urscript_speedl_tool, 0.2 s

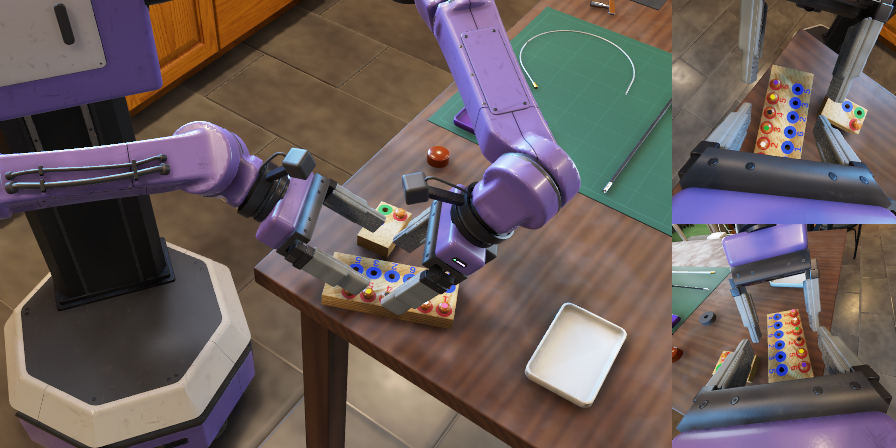R 39 689 579, 84 50 -20, -22 0 -97, 88. L 85 712 567, -55 83 11, 19 0 98, 86. Camera 1564, 1 74 67, 100 -1 0

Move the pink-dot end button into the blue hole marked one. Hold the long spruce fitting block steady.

speedl(in_tool([-0.017, 0.001, 0.033, 0.00, 0.00, 0.00]), a=5) # right
rq_move(16) # right
speedl(in_tool([-0.083, -0.058, -0.076, 0.29, -0.16, -0.47]), a=5) # left
rq_move(22) # left
